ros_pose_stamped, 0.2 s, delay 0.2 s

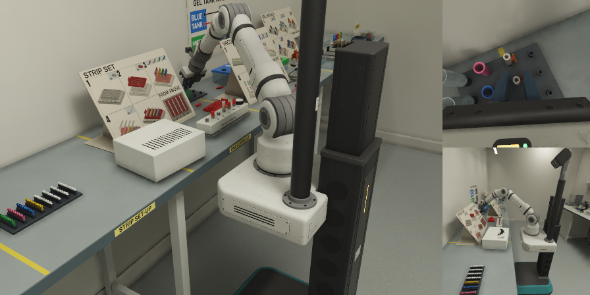R 750 -389 902, 58 -16 -80, -27 -96 0, 22. Base. Camera -444 1002 1463, 53 -73 -43, -82 -58 -2
pose: {position: {x: 0.7502, y: -0.3888, z: 0.9022}, orientation: {x: 0.939, y: -0.131, z: 0.316, w: 0.044}}
gripper: {position: 0.0215}
base: {forward: 0.0000, left: 0.0000, turn_left: 0.000}

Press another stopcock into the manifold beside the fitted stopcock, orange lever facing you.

pose: {position: {x: 0.7504, y: -0.3888, z: 0.9019}, orientation: {x: 0.939, y: -0.131, z: 0.315, w: 0.044}}
gripper: {position: 0.0000}
base: {forward: 0.0001, left: 0.0000, turn_left: 0.000}
